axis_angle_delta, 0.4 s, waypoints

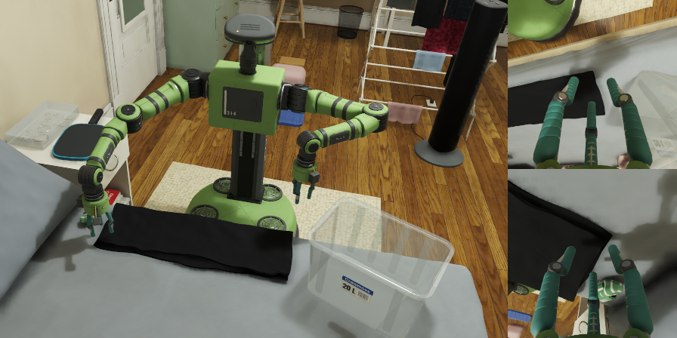R 593 -396 62, 1 4 -100, 86 -50 -1, 58. L 370 273 174, 0 0 -100, -26 97 0, 50. Camera 1692 280 1222, -80 -11 -58, -18 98 6

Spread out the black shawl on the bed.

right position: -0.9 -1.1 -4.1; rotation: 0.92 0.38 -0.02 1.3; gripper: 4.8
left position: 0.0 0.0 0.0
